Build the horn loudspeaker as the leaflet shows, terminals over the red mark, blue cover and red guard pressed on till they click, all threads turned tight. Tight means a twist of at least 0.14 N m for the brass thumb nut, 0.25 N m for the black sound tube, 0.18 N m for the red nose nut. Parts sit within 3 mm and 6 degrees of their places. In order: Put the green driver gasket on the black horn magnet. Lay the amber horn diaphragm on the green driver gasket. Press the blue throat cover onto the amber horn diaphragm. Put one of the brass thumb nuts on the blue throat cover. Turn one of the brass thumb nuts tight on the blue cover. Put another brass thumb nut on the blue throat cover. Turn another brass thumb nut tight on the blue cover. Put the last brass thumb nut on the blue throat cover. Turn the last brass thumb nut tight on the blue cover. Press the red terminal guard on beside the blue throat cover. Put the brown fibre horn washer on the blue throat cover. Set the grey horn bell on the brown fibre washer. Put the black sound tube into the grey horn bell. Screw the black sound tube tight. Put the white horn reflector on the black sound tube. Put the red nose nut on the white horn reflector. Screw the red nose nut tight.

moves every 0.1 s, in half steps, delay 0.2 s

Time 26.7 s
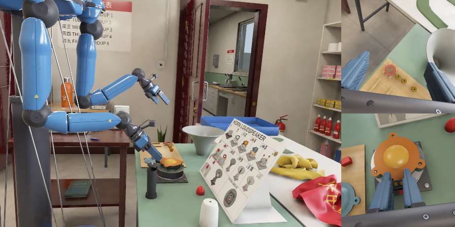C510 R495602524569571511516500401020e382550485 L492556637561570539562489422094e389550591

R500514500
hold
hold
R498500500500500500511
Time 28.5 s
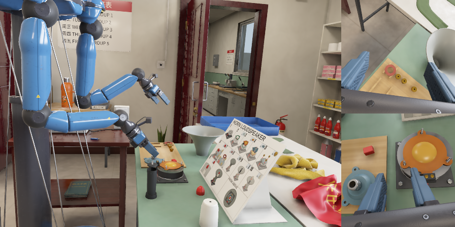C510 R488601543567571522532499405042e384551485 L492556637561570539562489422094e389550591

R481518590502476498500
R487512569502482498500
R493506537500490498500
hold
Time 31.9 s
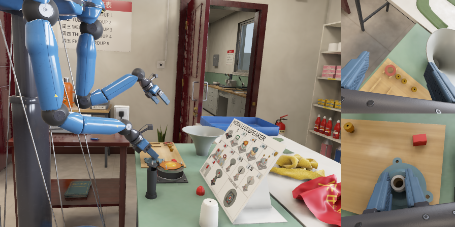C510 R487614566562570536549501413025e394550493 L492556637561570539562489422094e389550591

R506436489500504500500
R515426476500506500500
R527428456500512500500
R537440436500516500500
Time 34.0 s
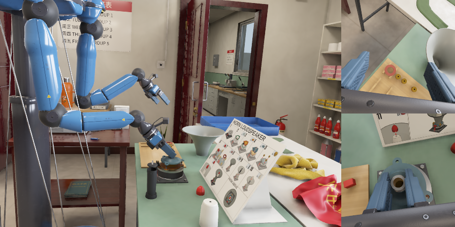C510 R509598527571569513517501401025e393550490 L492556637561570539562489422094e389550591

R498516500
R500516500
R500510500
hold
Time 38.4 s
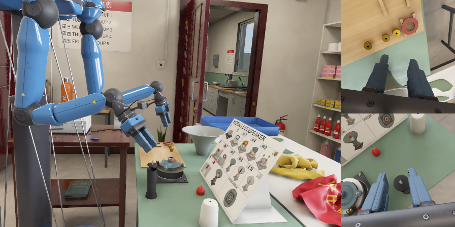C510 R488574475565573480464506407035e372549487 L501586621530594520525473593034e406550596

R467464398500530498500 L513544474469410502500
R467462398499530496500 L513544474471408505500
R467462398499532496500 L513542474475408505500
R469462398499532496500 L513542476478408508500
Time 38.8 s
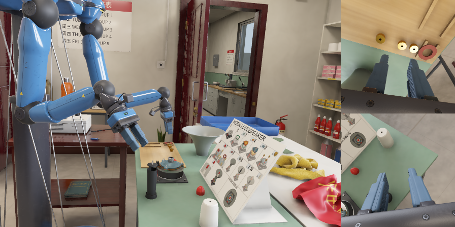C510 R480566453560573467445508417035e371549490 L503596615517598512459496591034e414549597

R468464402499530496500 L513542476480408508500
R473470415497526495500 L513540476484410511500
R480476435496520497500 L510536478488420512500
R489486463498510498500 L507520487493452507500
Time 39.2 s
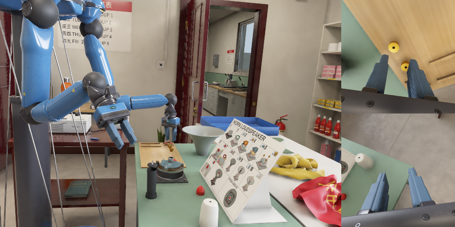C510 R472558432554571454428510431035e376550492 L506606610505600503410503543034e423547598

L501506496498484502500
hold
hold
hold
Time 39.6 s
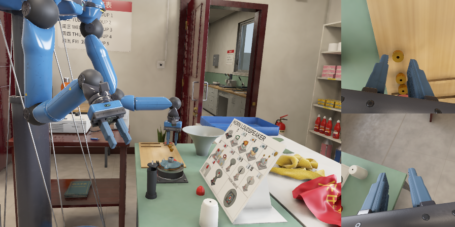C510 R470556425552570450424511436035e379550492 L507610607500600500401500514034e429545598

hold
L502518498
L502534498
L502536500
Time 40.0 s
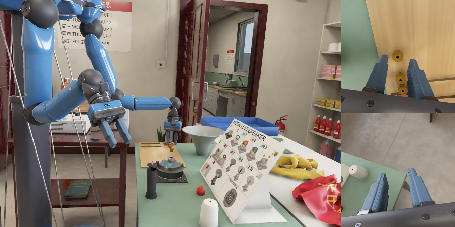C510 R470556426552569450424511436035e378550492 L507610608500600500401500515034e428545598

L500530500
L500516500
L500504500
hold
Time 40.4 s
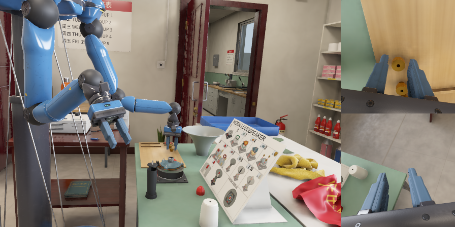C510 R470556426552569450424511436035e379550492 L508618607499600500401500515034e430545598

L498500500500500498476
hold
hold
hold
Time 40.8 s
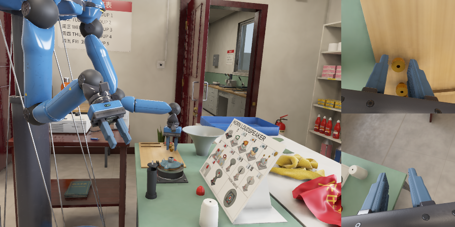C510 R470556426552569450424511436035e379550492 L508618607500600500401500515034e429545598

hold
hold
hold
hold
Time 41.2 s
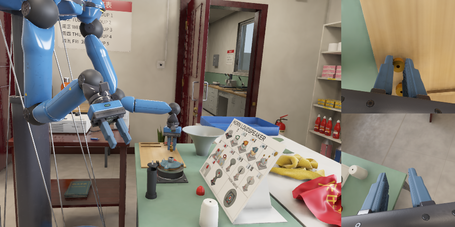C510 R470556426552569450424511436035e379550492 L508618607501600500401501515020e429545598

L500478500
L501454496
L504438478500492502500
L506432458500484502500
L510436437500476500500
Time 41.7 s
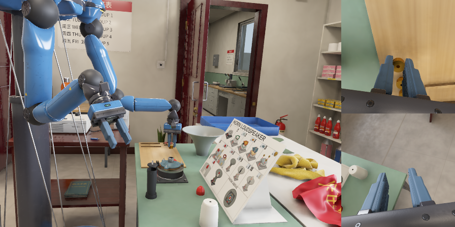C510 R470556426552569450424511436035e379550492 L508611606501600500401501514020e428545598

L514448419500470500500
L516462407500466500500
L517474403500466502500
L515482403500466502500
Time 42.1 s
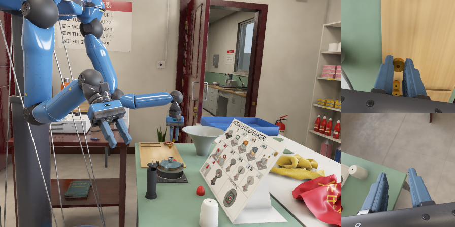C510 R470556426552569450424511436035e379550492 L510599591501600500400501494020e429545594

L517486403498464500500
L515490403498464500500
L515490403500464500500
L517492403500464498500
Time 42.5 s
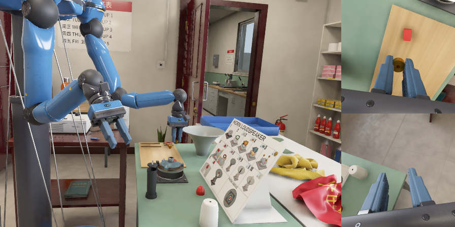C510 R470556426552569450424511436035e379550492 L513595570500600500405500468020e435543587

L517494401498462498500
L515496403498464500500
L515500403498464500500
L513508409500466500500
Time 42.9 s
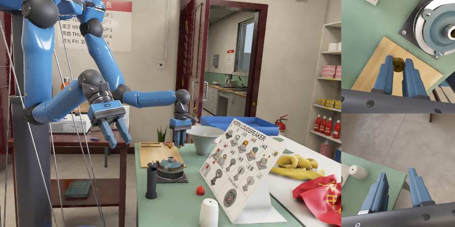C510 R470556426552569450424511436035e379550492 L516594548500600501418500443020e441538578

L514518419500470500500
L508528449498480500500
L502532478
L501522496
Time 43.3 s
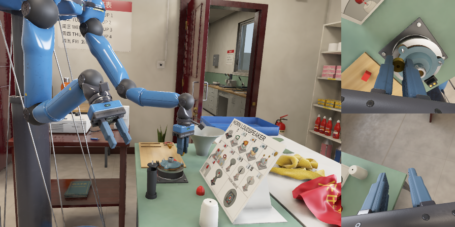C510 R470556425552569450424511436035e379550492 L519597529499600501434500425020e449530568

L500508500
hold
hold
hold
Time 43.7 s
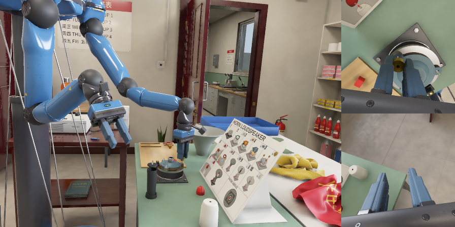C510 R470556426552569450424511436035e379550492 L519601528500600500435500424020e450529566

hold
L500504502500498498500
L498510502
L498516502
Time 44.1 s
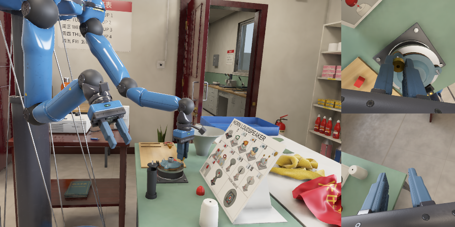C510 R470556425552569450424511436035e379550492 L519601528500600500435500424020e450529566

L500516502
L500508500
hold
hold
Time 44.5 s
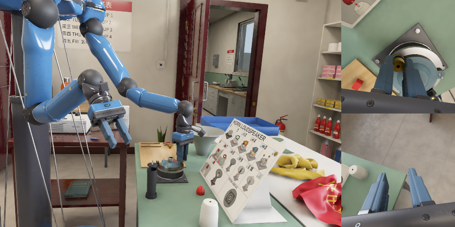C510 R470556425552569450424511436035e379550492 L519604528500600500436500424020e450529566

L500502500500546500500
L500502500502592500500
L500502500500608500500
L500502500500610500500
L500502500500612500500
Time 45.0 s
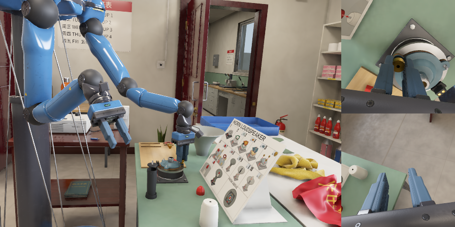C510 R470556426552569450424511436035e379550492 L519604528500600500414500449020e450528566

L500502500500612500500
L500502500500612500500
L500502500500610500500
L498502500500612500500
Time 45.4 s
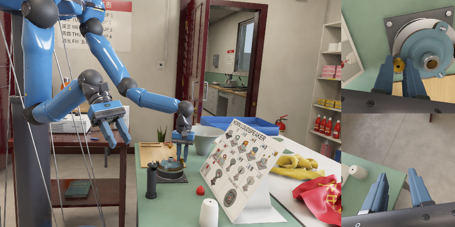C510 R470556426552569450424511436035e379550492 L519604528500600500404500530020e450528566

L498502500500612500500
L498502500500612500500
L498502500500612500500
L498502500500612500500
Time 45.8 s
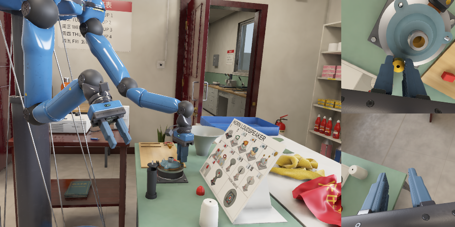C510 R470556426552569450424511436035e379550492 L519604528500600500458500591020e450528566

L498502500500610500500
L498502500500610500500
L498502502500612500500
L498502502500612500500
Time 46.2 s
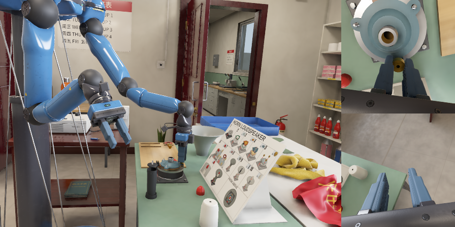C510 R470556426552569450424511436035e379550492 L519604528500600500539500592020e450528566

L498502502500612500500
L498502502500612500500
L498502502500610500500
L498502502500610500500
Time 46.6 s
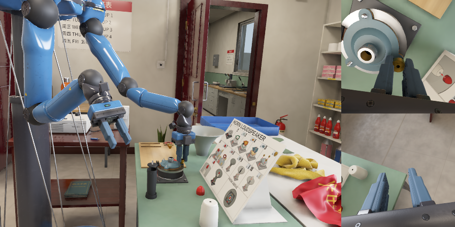C510 R470556425552569450424511436035e379550492 L519604528500600500598500522020e450528566

L498502502500612500500
L500502502500612500500
L500502502500610500500
L500502502500610500500
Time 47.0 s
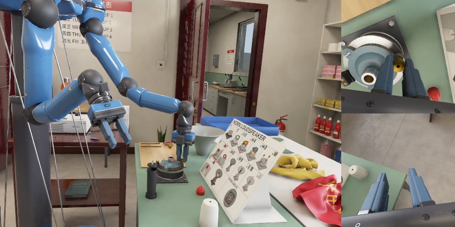C510 R470556425552569450424511436035e379550492 L519604528500600500587500452020e451528565

L500502502500612500500
L500502502500610500500
L500502502500602500510
L500502502500564500509
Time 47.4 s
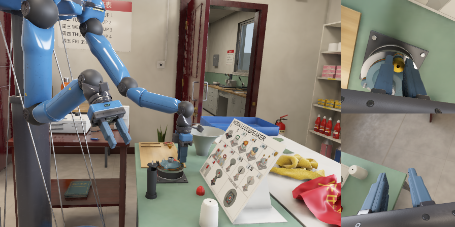C510 R470556426552569450424511436035e378550492 L519604528500600500522500403020e451528565

hold
L500502502500504500500
hold
hold
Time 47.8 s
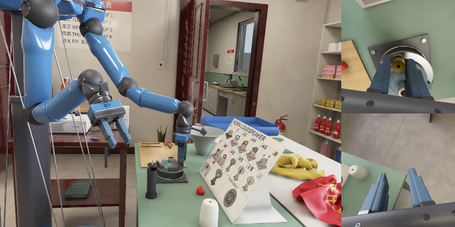C510 R470556426552569450424511436035e379550492 L519604528500600500474500404030e450528565

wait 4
L500498498
hold
hold
hold
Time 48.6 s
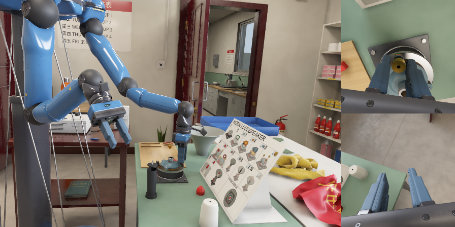C510 R470556426552569450424511436035e379550492 L519604528500600500473500404029e450528565

L500500500500454500500
L500500500500406500500
L500498500500392500500
L498498500500390500500
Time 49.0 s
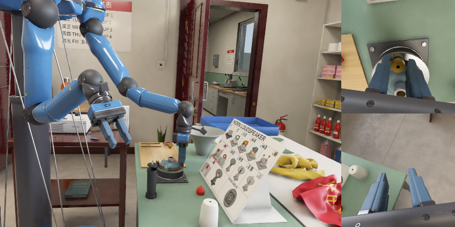C510 R470556426552569450424511436035e379550492 L519604528500600500497500400029e451528565

L498500500500390500500
L500500500500390500500
L500500500500390500500
L500500500500390500500
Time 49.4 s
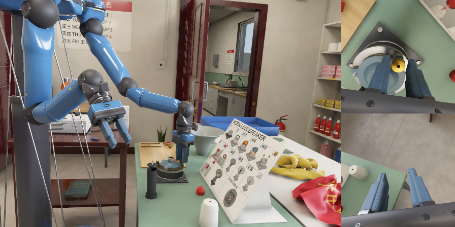C510 R470556426552569450424511436035e379550492 L519604528500600500572500431029e450528565

L500500500500390500500
L500498500500390500500
L500498500500390500500
L498500500500390500500
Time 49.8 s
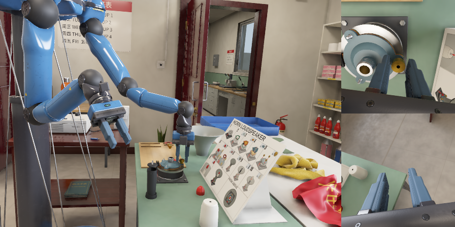C510 R470556426552569450424511436035e379550492 L519604528500600500600500507029e450528565

L498500500500390500500
L500500500500390500500
L500500500500390500500
L500498500500390500500
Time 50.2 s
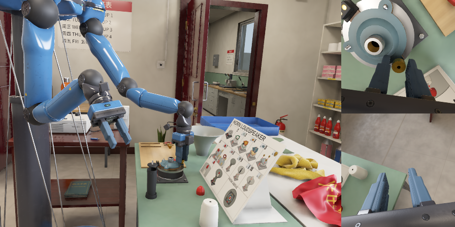C510 R470556426552569450424511436035e379550492 L519604528500600500561500579029e450529566

L500498500500390500500
L500500500498390500500
L500500500498390500500
L500500502500390500500
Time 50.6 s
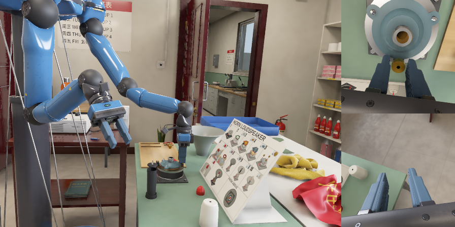C510 R470556426552569450424511436035e379550492 L519604528500600500482500598029e450528565

L500500502500392500500
L500500500500392500500
L500498500500390500500
L500498500500388500500
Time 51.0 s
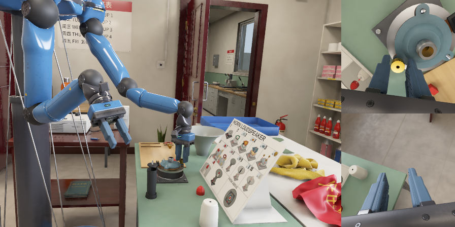C510 R470556426552569450424511436035e379550492 L519604528501600500415501553029e450529566

L500500500500390500500
L500500500500398500500
L500498500500436500500
hold
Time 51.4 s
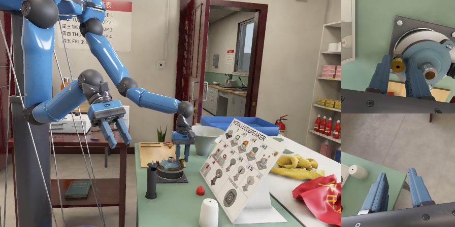C510 R470556426552569450424511436035e379550492 L519604528500600500406500465029e450528565

hold
L500500500500500500481
hold
hold
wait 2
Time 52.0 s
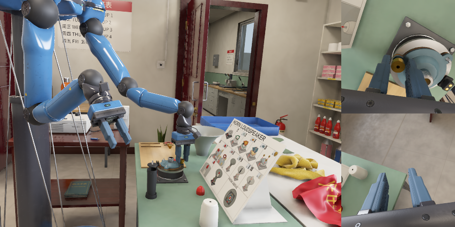C510 R470556426552569450424511436035e379550492 L519604528500600500410500456029e450528565

hold
L498500500500508500500
L498500500500544500500
L498500500500582500500
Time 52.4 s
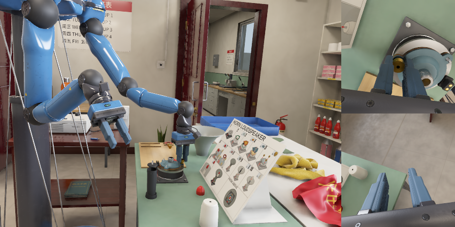C510 R470556426552569450424511436035e379550492 L519604528500600500410500456020e450528565

L498500500500600500500
L498500500500602500500
L498500500500602500500
L498500500500604500500
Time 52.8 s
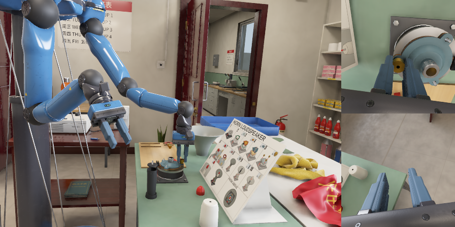C510 R470556426552569450424511436035e379550492 L519604528500600500400500506020e450528565

L500500500500604500500
L500500500500604502500
L500500500500602502500
L498500500500602500500
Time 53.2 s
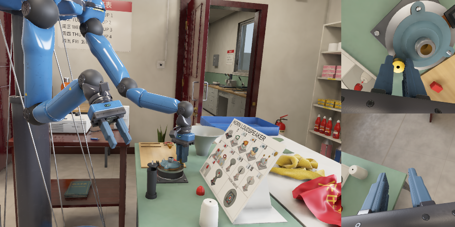C510 R470556426552569450424511436035e379550492 L519604528501600500434500575020e450529566

L498500500500604500500
L498500500500604500500
L498500500500604500500
L498500500500604500500
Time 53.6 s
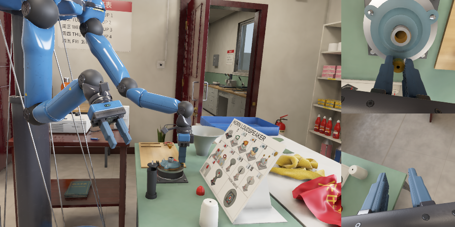C510 R470556426552569450424511436035e379550492 L519604528500600500506500600020e450529566

L498500500500602500500
L498500500500602500500
L498500500500602500500
L498500500500604500500
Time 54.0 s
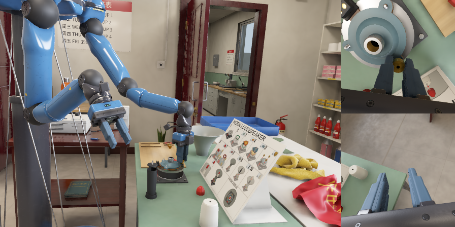C510 R470556426552569450424511436035e379550492 L519604528500600500575500567020e450528566

L498500500500604500500
L498500500500602500500
L498500500500604500500
L498500500500604500500
